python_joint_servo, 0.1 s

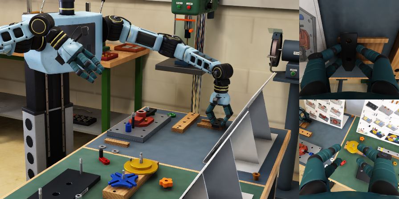R joints 64 79 -45 119 -83 61 -92, 511 -235 331, 56 49 -67, 66 -75 0, 34, tips 19 -25 131, 19 25 131, -19 25 131, -19 -26 131. L joints 67 47 -75 55 -102 79 -155, 565 409 28, 0 0 -100, -95 -32 0, 25, tips 19 20 130, 19 -21 131, -19 -21 130, -19 20 130. Torso joints 780. Base. Camera 1550 -1112 655, -65 71 -29, 73 68 3
right.servo_j([1.122, 1.381, -0.787, 2.078, -1.446, 1.066, -1.614])
right.gripper.move(0.034)
right.move_thumb(0.019, -0.025, 0.131)
right.move_index(0.019, 0.025, 0.131)
right.move_middle(-0.019, 0.025, 0.131)
right.move_ring(-0.019, -0.026, 0.131)
left.servo_j([1.162, 0.816, -1.301, 0.952, -1.777, 1.382, -2.700])
left.gripper.move(0.025)
left.move_thumb(0.019, 0.020, 0.130)
left.move_index(0.019, -0.021, 0.131)
left.move_middle(-0.019, -0.021, 0.130)
left.move_ring(-0.019, 0.020, 0.130)
torso.move(0.780)
base.move(0.000, 0.000, 0.000)

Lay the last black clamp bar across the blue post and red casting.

right.servo_j([1.121, 1.385, -0.786, 2.080, -1.444, 1.064, -1.615])
right.gripper.move(0.033)
right.move_ring(-0.019, -0.025, 0.131)
left.servo_j([1.200, 0.849, -1.293, 1.041, -1.776, 1.442, -2.647])
left.gripper.move(0.010)
left.move_thumb(0.019, -0.006, 0.117)
left.move_index(0.019, 0.020, 0.106)
left.move_middle(-0.019, 0.019, 0.106)
left.move_ring(-0.019, -0.019, 0.106)
